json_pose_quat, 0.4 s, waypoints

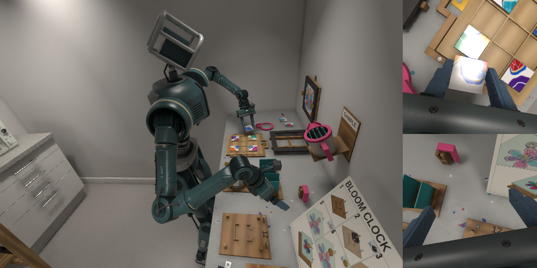R 432 -342 162, 53 24 -82, 42 -91 0, 110. L 347 279 77, 16 -35 -92, -92 -39 -1, 49. Base. Camera 353 -852 751, -24 82 -52, 97 18 -16
{"right": {"position": [0.432, -0.342, 0.162], "rotation": [0.065, -0.931, -0.204, -0.297], "gripper": 0.110}, "left": {"position": [0.347, 0.279, 0.077], "rotation": [0.106, 0.817, -0.542, 0.166], "gripper": 0.049}, "base": [0.000, 0.000, 0.000]}

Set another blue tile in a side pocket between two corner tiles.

{"right": {"position": [0.431, -0.342, 0.162], "rotation": [0.064, -0.930, -0.205, -0.298]}, "left": {"position": [0.314, 0.236, 0.057], "rotation": [0.170, 0.691, -0.679, 0.178], "gripper": 0.047}}
